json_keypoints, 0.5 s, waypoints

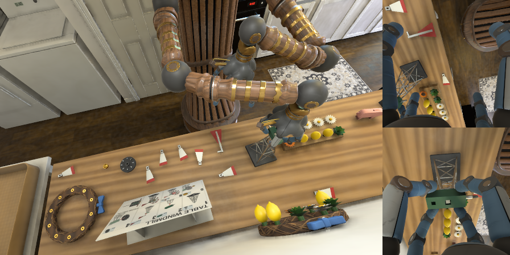R 738 89 1045, -2 -1 -100, -72 69 0, 56, tips 0 -38 179, 37 0 178, 0 37 178, -37 1 179. L 500 -30 1108, -3 -9 -100, -86 -50 7, 195, tips 0 110 179, 110 0 179, 0 -110 179, -110 0 179. Base. Camera 989 -268 1754, -47 2 -88, 20 98 -9
{"right": {"points": [740.2, 89.8, 1165.2, 765.4, 62.3, 1045.1, 711.0, 114.8, 1045.4], "thumb": [0.0, -37.9, 179.0], "index": [37.4, -0.2, 178.5], "middle": [-0.2, 37.3, 178.3], "ring": [-37.5, 0.6, 178.6]}, "left": {"points": [502.7, -18.9, 1227.8, 407.0, -84.6, 1115.9, 592.3, 24.1, 1100.8], "thumb": [0.0, 109.8, 178.8], "index": [109.8, 0.0, 178.8], "middle": [0.0, -109.8, 178.8], "ring": [-109.8, 0.0, 178.8]}, "base": [0.0, 0.0, 0.000]}

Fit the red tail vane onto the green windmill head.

{"right": {"points": [740.9, 85.4, 1197.9, 767.7, 57.4, 1078.2, 713.1, 110.0, 1077.7], "thumb": [0.0, -38.6, 178.5], "index": [38.0, 0.0, 177.9], "middle": [0.0, 37.6, 178.4], "ring": [-38.0, 0.7, 178.2]}, "left": {"points": [502.7, -18.8, 1227.7, 407.0, -84.5, 1115.7, 592.4, 24.2, 1100.8]}}
